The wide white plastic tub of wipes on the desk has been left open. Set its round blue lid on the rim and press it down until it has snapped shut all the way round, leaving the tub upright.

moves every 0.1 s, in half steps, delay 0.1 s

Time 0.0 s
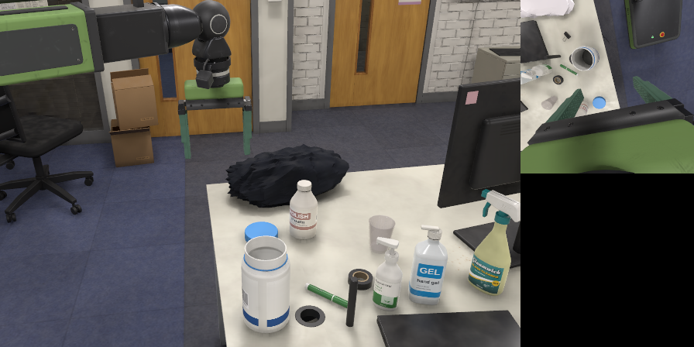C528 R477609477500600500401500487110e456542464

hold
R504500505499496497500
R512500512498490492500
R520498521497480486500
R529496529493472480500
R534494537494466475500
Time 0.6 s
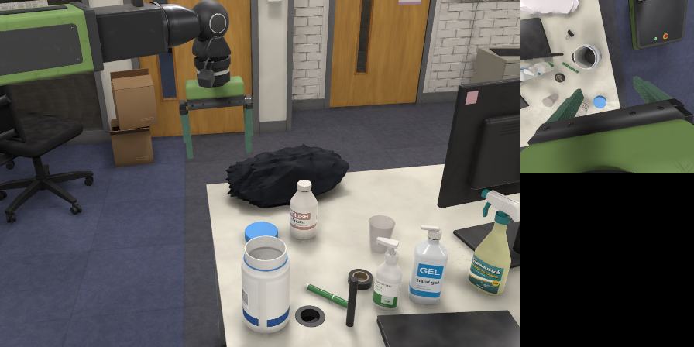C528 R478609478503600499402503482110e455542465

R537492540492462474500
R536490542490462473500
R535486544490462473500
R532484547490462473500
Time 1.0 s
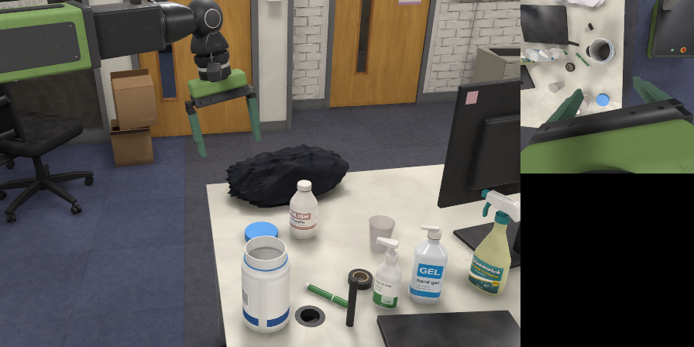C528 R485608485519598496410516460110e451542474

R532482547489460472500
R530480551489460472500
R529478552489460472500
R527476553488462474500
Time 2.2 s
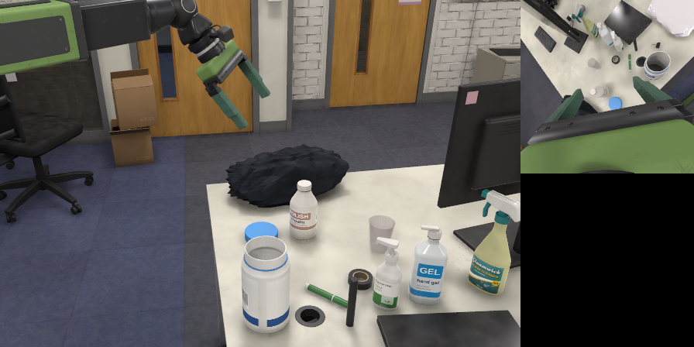C528 R497596510558581501462529412110e440542491

R505462566483464474500
R501462568483464474500
R499460569483464474500
R495460571483464474500
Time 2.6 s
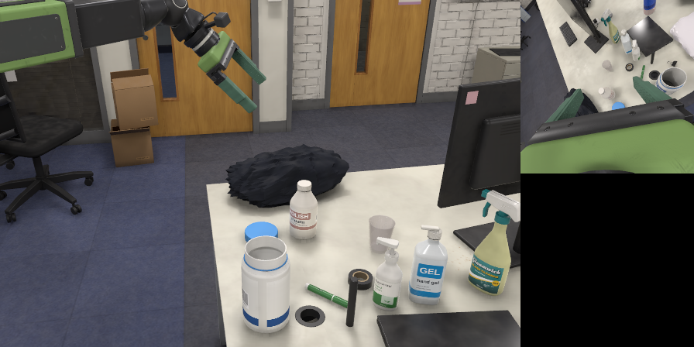C528 R498590521568573507485524404110e436542497

R493458570483464474500
R489458573483464474500
R487458573482464471500
R485460568483468474500
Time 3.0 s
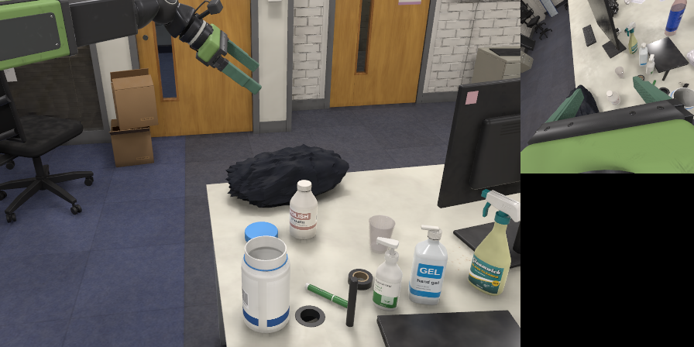C528 R497583534577562516510513401110e430542504

R485464561485472477500
R487472546490478482500
R489478535492484486500
R492486521495490492500
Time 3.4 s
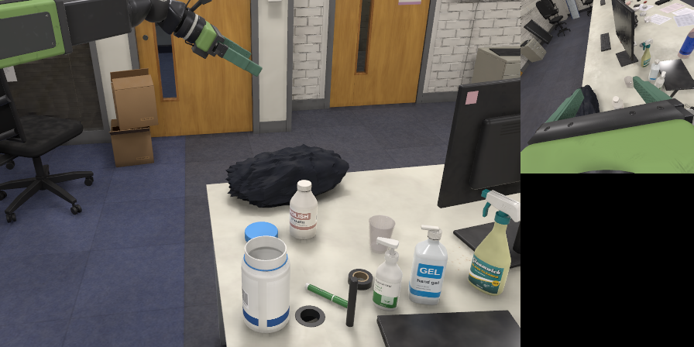C528 R495578543581554523526502403110e426542507

hold
hold
hold
hold
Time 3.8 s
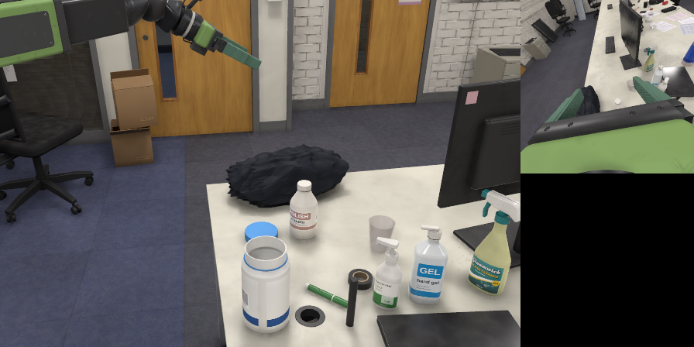C528 R494577545581553525529500404110e425542508

R500502500
R502506501500500500500e500508500
R502514501e500516500
R500522500e500526500
R500532500e498534499
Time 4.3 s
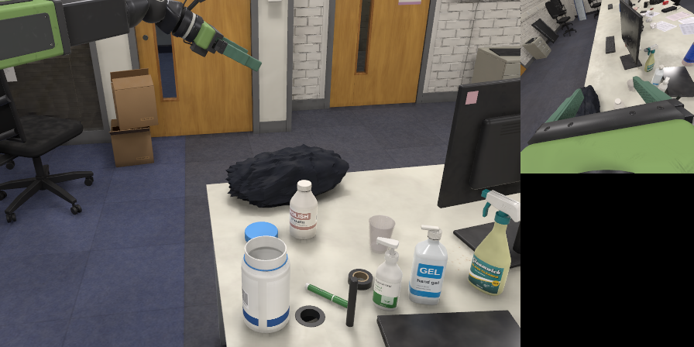C528 R494578545581553525529500404110e425542508

R500540500e498542499
R500548500e500548500
R500556500e502552501
R500564500e502556501
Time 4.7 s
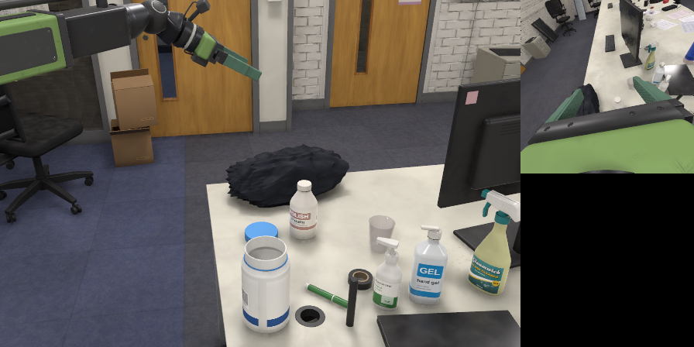C528 R494586545581553525529500404110e425551508

R500572500e503560502
R500570500e503560502
R500568500e502560501
R500566500e502560501
